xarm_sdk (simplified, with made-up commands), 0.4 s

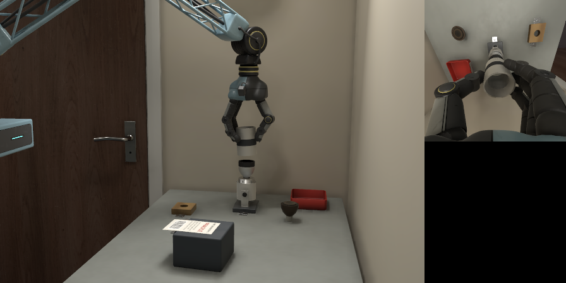R 765 417 1071, 0 1 -100, -98 20 0, 51, tips 0 -32 174, 30 25 176, 0 42 178, -30 30 177. Camera 858 -1001 1272, -14 98 -15, 99 14 0
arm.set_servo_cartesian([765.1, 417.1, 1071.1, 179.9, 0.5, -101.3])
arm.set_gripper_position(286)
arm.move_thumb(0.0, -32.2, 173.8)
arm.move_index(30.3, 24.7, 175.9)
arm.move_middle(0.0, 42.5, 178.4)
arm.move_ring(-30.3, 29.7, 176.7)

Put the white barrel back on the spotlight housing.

arm.set_servo_cartesian([767.7, 415.6, 1068.1, 180.3, 0.6, -99.3])
arm.set_gripper_position(203)
arm.move_thumb(0.0, 2.5, 159.8)
arm.move_index(30.3, 15.2, 173.2)
arm.move_middle(0.0, 7.4, 169.1)
arm.move_ring(-30.3, 11.8, 171.4)
